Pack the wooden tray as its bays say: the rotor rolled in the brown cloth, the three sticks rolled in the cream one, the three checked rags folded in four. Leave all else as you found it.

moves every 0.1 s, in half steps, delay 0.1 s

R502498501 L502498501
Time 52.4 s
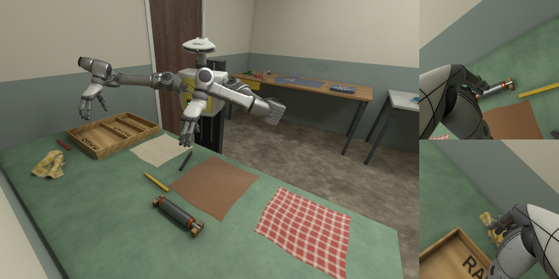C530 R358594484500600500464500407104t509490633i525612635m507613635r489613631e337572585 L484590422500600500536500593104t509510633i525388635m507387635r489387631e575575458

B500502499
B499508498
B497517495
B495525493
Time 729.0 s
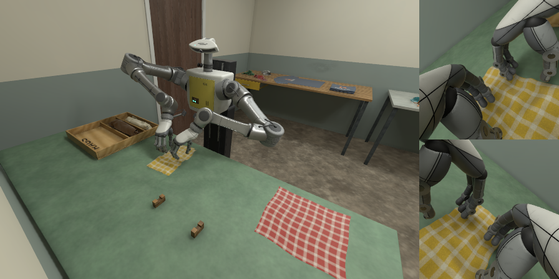C530 R449634468508600495467498406052t513517634i525585636m506585635r488585631e392541540 L470632452492599511587501549043t514479634i525420636m506419635r489419631e581606461

R506488499500510503500t500499500i500501500m500501500r500501500 L543480470502514507500
R508490499500508503500t499496500i500503500m500503500r500504500 L544480469502514507500
R508492499500508503500t500499500i500501500m500501500r500501500 L546480470504514505500
R508494499499510504500t499496500i500504500m500504500r500504500 L547480468504512505500
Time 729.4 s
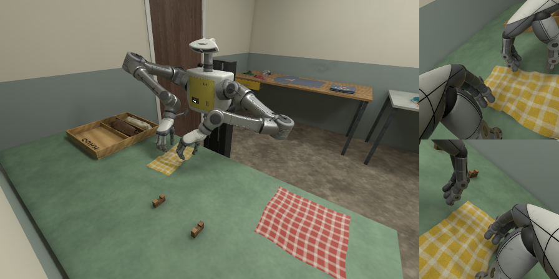C530 R451632467506600495460498408058t513514634i525588636m506588635r488588631e396539539 L480628446489598514592505539043t514479634i525420636m506420635r489419631e593597465

R510494497499510504500t500499500i500501500m500501500r501500500 L546480470504512505500
R511496496500510503500t499497500i500503500m500503500r500503500 L542478472504514505500
R509498495502510504500t500499500i500501500m500501500r500501500 L539476472504516505500
R512500494502510504500t499496500i500504500m500504500r500504500 L536474472504516505500
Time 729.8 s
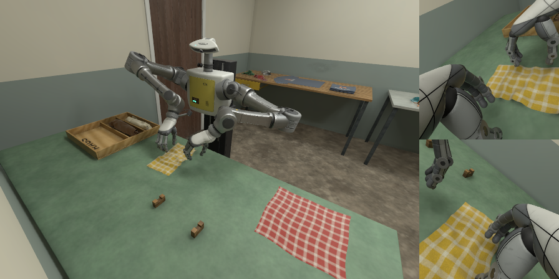C530 R453631466503600495454497412063t512511634i525590636m506590635r489591631e400538536 L489624439486597518595508530043t514479634i525420636m506420635r489419631e601589469

R513500493502512504500t500499500i500501500m500501500r500501500 L536474472504516505500
R516500489502512504500t499496500i500504500m500504500r500504500 L537474475505518506500
R517502491502512504500t499494500i500506500m500506500r500506500 L536474477504518505500
R511502496502508504500t499494500i500506500m500506500r500506500 L525480484503512502500
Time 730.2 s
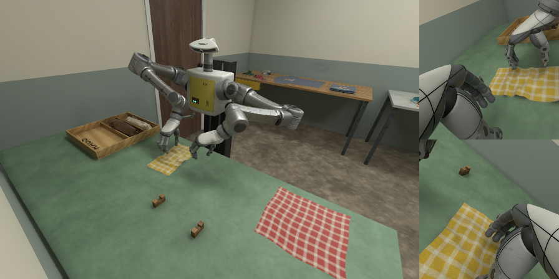C530 R456631463500600497446497416070t512508634i525594636m506594635r489594631e406539532 L497619433484596522598512518043t514479634i525420636m506420635r489419631e604586470

R503500500r500504500 L509490495502504501500
hold
hold
R500498503
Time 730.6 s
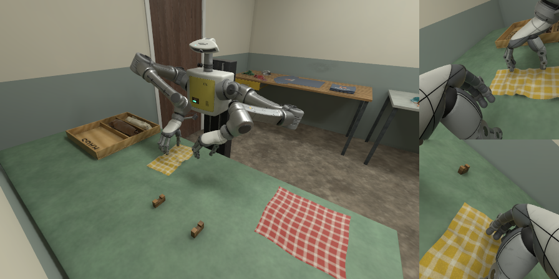C530 R457632463498600497444497417079t511503634i525599636m506599635r488600632e409540530 L499617432484596524598513514043t514479634i525420636m506420635r489419631e603586470

hold
hold
R502498501
hold
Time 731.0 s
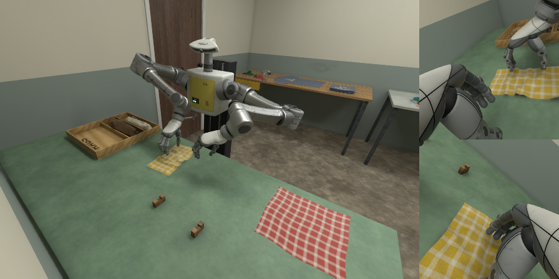C530 R457632463498600497444497417079t511503634i525599636m506599635r488600632e410540530 L499617432484596524598513515043t514479634i525420636m506420635r489419631e603586470

hold
hold
R500514493500494500500
R501528486500488500500
R501532486500486500500
